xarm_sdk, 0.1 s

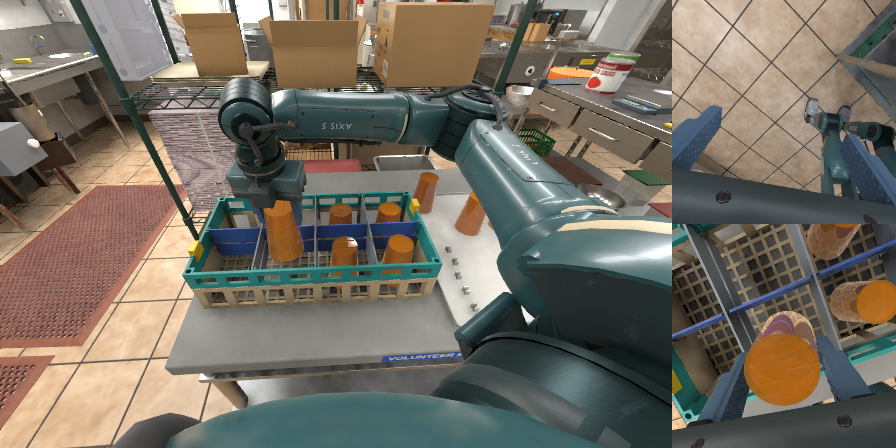R 465 -159 201, 16 -13 -98, -63 -78 0, 59. L 374 433 257, 0 0 -100, 0 -100 0, 110. Base. Head -33 42. Camera 99 -46 514, 62 -41 -67, -55 -84 0
right.set_servo_cartesian([465.1, -159.2, 201.1, 179.9, -11.8, -39.1])
right.set_gripper_position(454)
left.set_servo_cartesian([374.4, 432.9, 256.7, 179.9, 0.0, 0.1])
left.set_gripper_position(850)
base.move(0.0, 0.0, 0.0)
head.move(-33.1, 41.9)

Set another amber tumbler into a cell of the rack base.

right.set_servo_cartesian([464.4, -160.0, 162.1, 180.0, -12.3, -39.1])
right.set_gripper_position(409)
left.set_servo_cartesian([374.3, 433.0, 256.8, 179.9, 0.0, 0.1])
